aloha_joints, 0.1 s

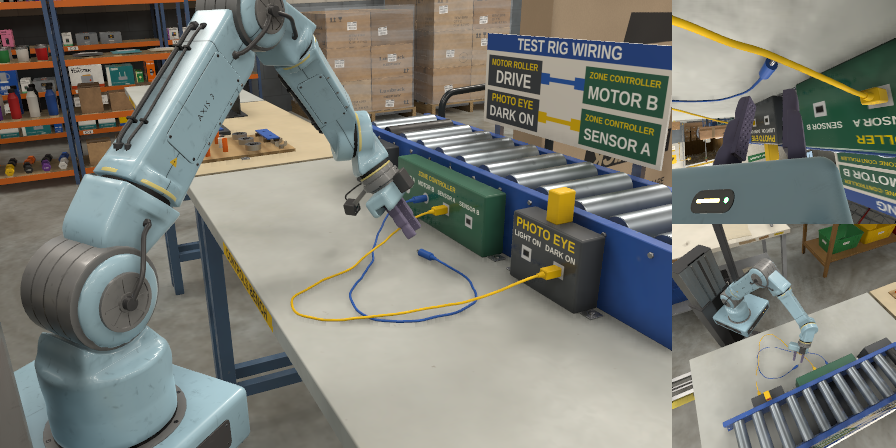R joints 5 40 -2 98 142 -52 -53, 611 -167 56, 9 -58 -81, 99 16 -1, 30. Torso joints 482. Base. Camera -348 -551 448, 81 46 -35, 48 -88 -4
[0.080, 0.707, -0.033, 1.708, 2.477, -0.905, -0.917, 0.41, 0.482, 0.000, 0.000, 0.000]

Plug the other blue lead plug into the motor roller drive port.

[0.112, 0.672, -0.016, 1.784, 2.320, -0.767, -0.998, 0.41, 0.482, 0.000, 0.000, 0.000]
